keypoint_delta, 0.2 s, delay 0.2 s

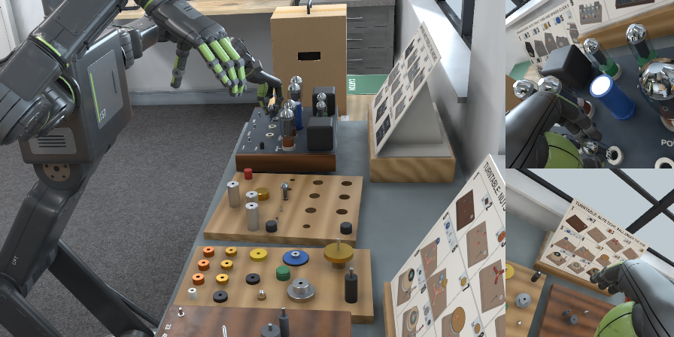R -94 282 940, 0 100 0, 92 0 -40, 96, tips 15 -12 123, 21 106 124, 4 106 125, -13 107 122, -28 104 102. L 12 613 1720, 1 100 -1, -86 0 -52, 12, tips 15 -33 124, 23 -60 125, 6 -59 125, -10 -43 56, -22 -42 51. Base. Camera 735, -3 42 91, 100 7 0

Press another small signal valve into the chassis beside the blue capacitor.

R500500500 L500500498510500506490500494t501476491i498512496m500511495r500500500l501501500 B500500500
